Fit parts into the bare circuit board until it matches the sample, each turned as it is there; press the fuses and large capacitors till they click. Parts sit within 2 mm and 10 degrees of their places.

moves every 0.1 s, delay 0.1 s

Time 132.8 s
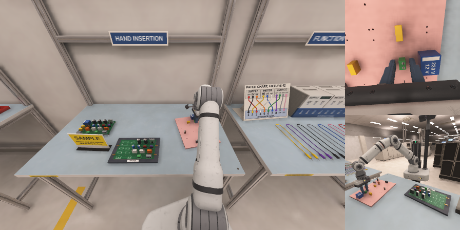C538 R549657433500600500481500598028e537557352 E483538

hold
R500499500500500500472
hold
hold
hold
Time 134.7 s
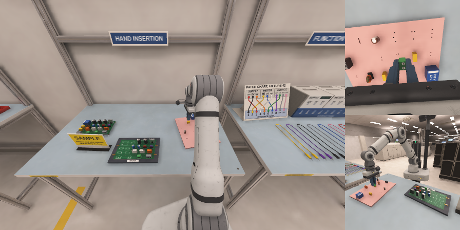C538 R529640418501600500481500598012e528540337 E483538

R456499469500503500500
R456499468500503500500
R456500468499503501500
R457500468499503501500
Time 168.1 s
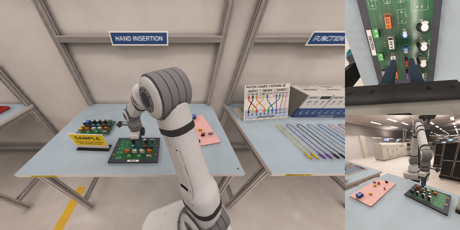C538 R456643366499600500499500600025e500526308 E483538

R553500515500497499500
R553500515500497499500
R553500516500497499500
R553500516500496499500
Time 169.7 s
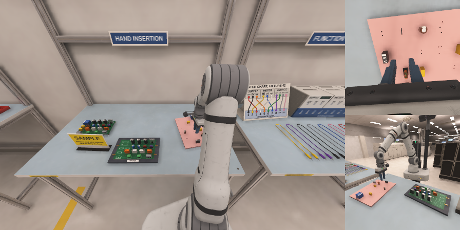C538 R544643391500600500481500598025e533528319 E483538

R529507509
R516509505
R506509501
R501506500
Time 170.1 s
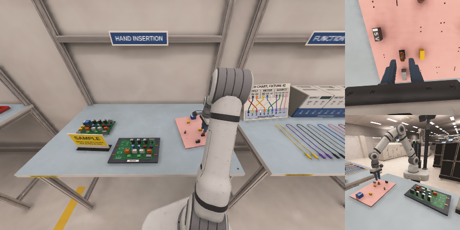C538 R557646395500600500481500598025e539532324 E483538

hold
hold
hold
R500507499
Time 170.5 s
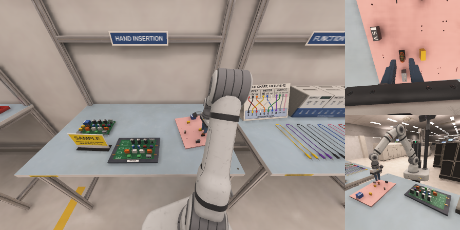C538 R557647395500600500481500598025e539532325 E483538

R500515499
R500518500
R500515500
R500511499
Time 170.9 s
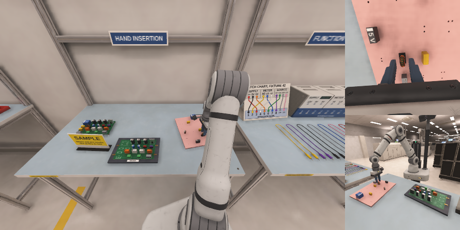C538 R557653395500600500481500598025e540534327 E483538

R500508499
hold
R500501500
R500500500500500500474
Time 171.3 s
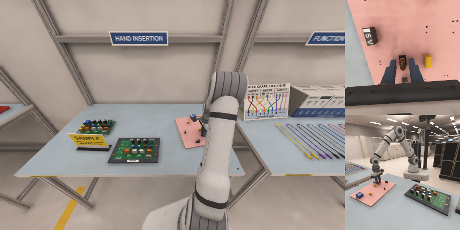C538 R557656395500600500481500598025e540535329 E483538

hold
hold
hold
hold
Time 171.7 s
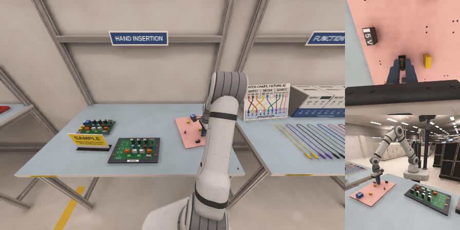C538 R557656395500600500481500598010e540535329 E483538

hold
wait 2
R500494500
R499487500
R495474499
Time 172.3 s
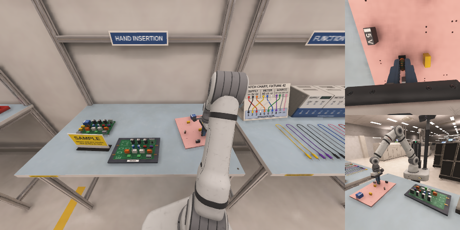C538 R557654395500600500481500598009e540534328 E483538

R488464497
R473465494
R459474491
R450485490500501500500
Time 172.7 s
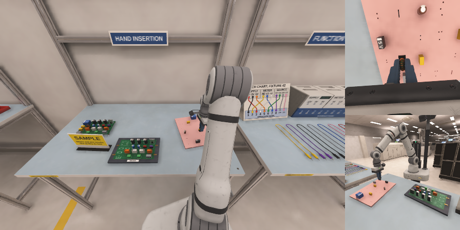C538 R549641393500600500481500598009e536529321 E483538

R447493488
R446497488500502501500
R446499488500503501500
R446500488500503501500
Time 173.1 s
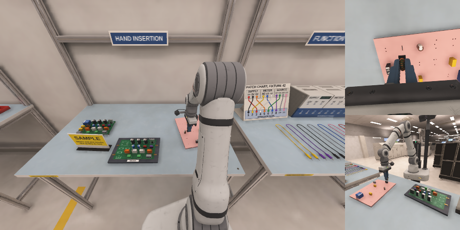C538 R526638388501600500483500599009e527525314 E483538

R446500488500503501500
R446500488500503501500
R446500488500504501500
R446500488500504501500
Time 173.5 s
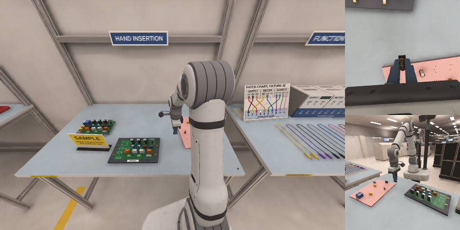C538 R503638383500600500488500599009e519524311 E483538

R446500488500503501500
R446500488499503500500
R446500488499503500500
R446500488500503501500
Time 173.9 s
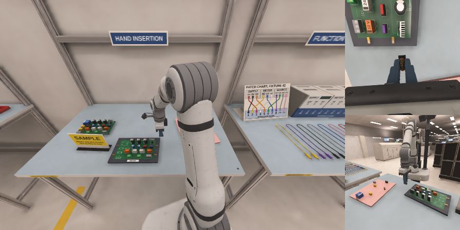C538 R479638378501600500493500600009e510525310 E483538

R446500488500503501500
R447500488500504501500
R446501488500503501500
R446501488500502501500
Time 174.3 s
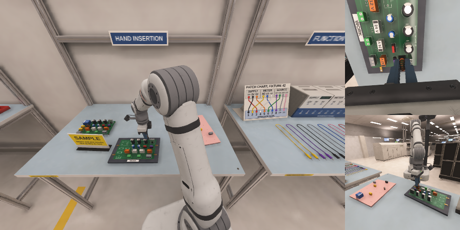C538 R456638372501600500498500600009e501527310 E483538

R447503488500502501500
R450507489
R455512490500501500500
R469519493
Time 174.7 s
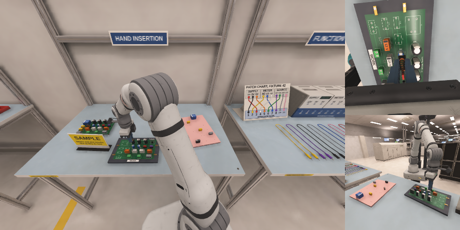C538 R431641367501600500501500600009e486533312 E483538

R483523496
R494519499
R499513500
R500506500
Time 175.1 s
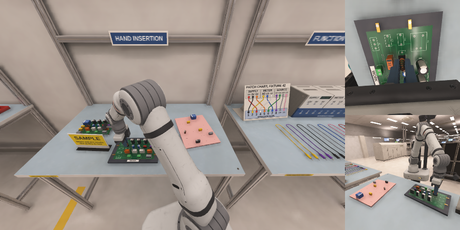C538 R427649366501600500501500600009e481537314 E483538

hold
hold
R500504500
R500508500
R500509500
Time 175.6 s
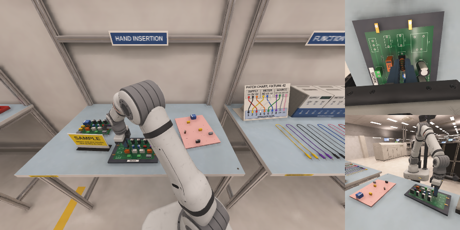C538 R427650366500600500501500600009e481538315 E483538

R500507500
R500507500
R500507500
hold
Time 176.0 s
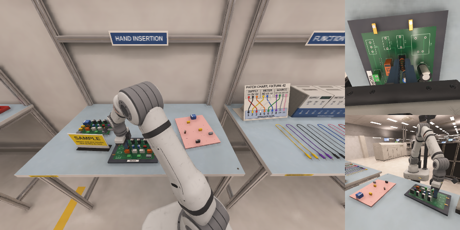C538 R427654366500600500501500600009e479539316 E483538

hold
R501501500500500500510
R501501500500500500509
hold
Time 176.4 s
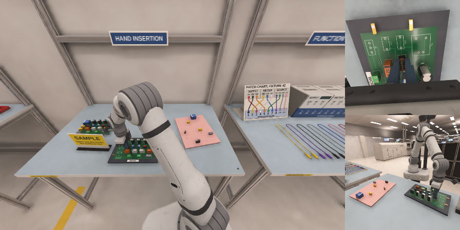C538 R427655366500600500501500600016e479539316 E483538

hold
hold
hold
R499488500
R502477501
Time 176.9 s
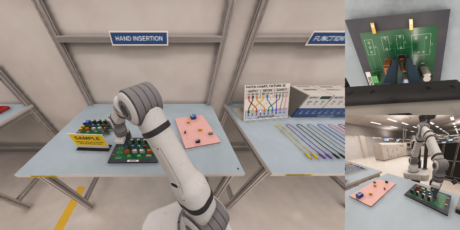C538 R427653366500600500501500600018e480539315 E483538

R515472509
R529475520500500500531
R539483527499499500500
R544492529
